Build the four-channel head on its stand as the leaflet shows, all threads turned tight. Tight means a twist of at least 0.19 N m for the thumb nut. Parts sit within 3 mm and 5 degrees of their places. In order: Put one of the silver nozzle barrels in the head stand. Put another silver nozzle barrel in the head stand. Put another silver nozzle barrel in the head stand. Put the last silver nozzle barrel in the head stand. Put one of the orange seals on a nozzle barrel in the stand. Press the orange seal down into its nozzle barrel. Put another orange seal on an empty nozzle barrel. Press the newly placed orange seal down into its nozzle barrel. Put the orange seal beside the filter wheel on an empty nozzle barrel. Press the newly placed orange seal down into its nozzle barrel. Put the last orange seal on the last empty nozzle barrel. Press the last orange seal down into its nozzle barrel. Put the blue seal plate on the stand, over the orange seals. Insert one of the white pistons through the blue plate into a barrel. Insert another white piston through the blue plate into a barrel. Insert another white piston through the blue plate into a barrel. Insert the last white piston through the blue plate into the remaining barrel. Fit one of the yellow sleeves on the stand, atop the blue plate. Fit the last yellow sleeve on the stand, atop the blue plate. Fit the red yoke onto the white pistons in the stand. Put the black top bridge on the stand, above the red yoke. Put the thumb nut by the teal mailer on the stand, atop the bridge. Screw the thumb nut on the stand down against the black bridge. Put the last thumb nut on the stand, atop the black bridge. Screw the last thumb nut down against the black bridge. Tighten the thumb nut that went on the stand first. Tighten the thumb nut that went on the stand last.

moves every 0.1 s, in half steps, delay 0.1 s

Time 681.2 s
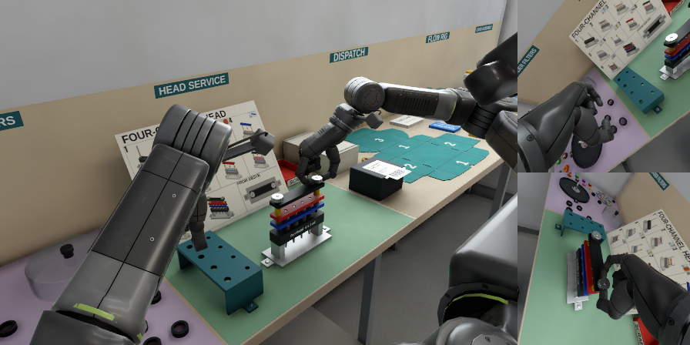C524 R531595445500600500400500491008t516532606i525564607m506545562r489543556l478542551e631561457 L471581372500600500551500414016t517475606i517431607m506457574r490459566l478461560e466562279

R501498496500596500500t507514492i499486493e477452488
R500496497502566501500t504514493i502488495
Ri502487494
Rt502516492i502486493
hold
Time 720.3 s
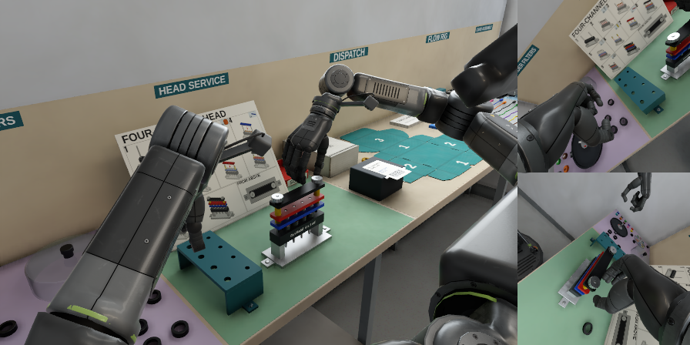C524 R527591447497600502432499426036t515521624i514573625m503572625r488573622l472575609e618562457 L470581372500600500551500414016t517475606i517431607m506457574r490459566l478461560e466562279

Rt500502500i510494500m501497500r500497500l501497500
R525498469t500505500i508495500m501495500r500495500l501495500
Ri507495500m501495500r500495500
Rt500504500i507495500m501494500r500495500l500495500
Rt500504500i507494500m501494499r500495500l500495500
Ri507494500m501493499r500495500l500495500
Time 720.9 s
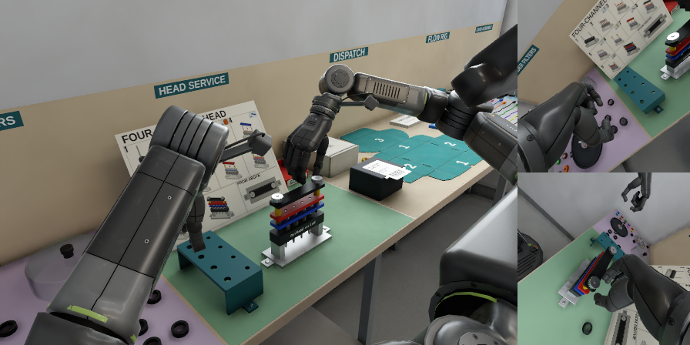C524 R527591447497600502432499426030t515526624i514573625m503570626r488567622l473570609e618562457 L470581372500600500551500414016t517475606i517431607m506457574r490459566l478461560e466562278

Rt500504500i507493500m501493499r500495500l500495500
Rt500504500i507492499m501493499r500495500l500495500
Ri507491499m501493499r500495500l500495500
Rt500503500i507490499m501493499r500495500l500494500
Rt499504500m501493499r500495500l500494500
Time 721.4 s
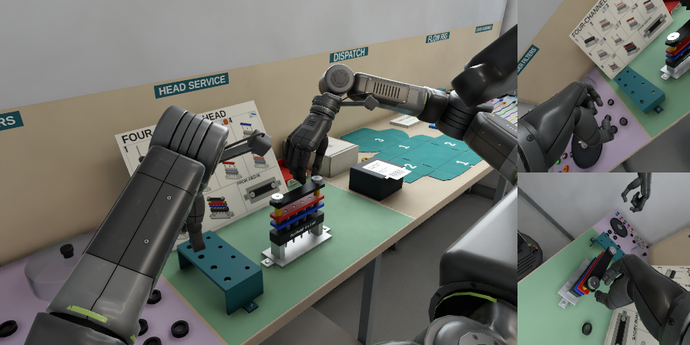C524 R527591447497600502432499426022t516531624i514572626m503565626r488559622l472562609e618562457 L470581372500600500551500414016t517475606i517431607m506457574r490459566l478461560e466562279

Rm500493499r500495500l500494500
Rt500504500i508489499m500493499r500495500l500495500
Rt500504500m500494499
Rt500504500m500494500
Rt500504500i508487499m500495500
